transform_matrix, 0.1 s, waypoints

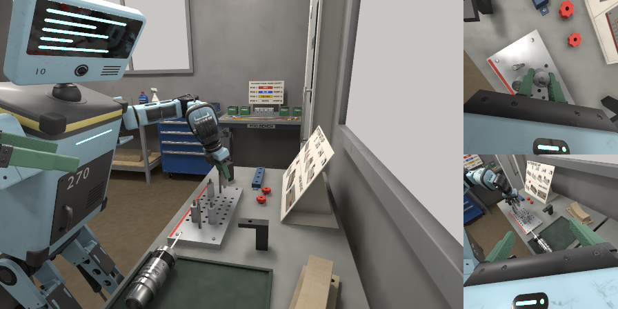R 333 -352 390, 56 71 -43, 79 -62 1, 110. L 503 222 122, 25 22 -94, 67 -75 0, 27. Base. Camera 641 -687 508, -11 94 -32, 99 11 -2
right matrix: 0.261 0.788 0.558 0.333 0.345 -0.616 0.708 -0.352 0.902 0.008 -0.432 0.390; gripper: 0.110
left matrix: 0.701 0.667 0.253 0.503 0.629 -0.745 0.223 0.222 0.337 0.003 -0.941 0.122; gripper: 0.027
base: 0.000 0.000 0.000

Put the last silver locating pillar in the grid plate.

right matrix: 0.261 0.787 0.560 0.332 0.344 -0.617 0.708 -0.352 0.902 0.008 -0.431 0.391
left matrix: 0.702 0.665 0.255 0.503 0.629 -0.747 0.216 0.221 0.334 0.009 -0.943 0.105; gripper: 0.001
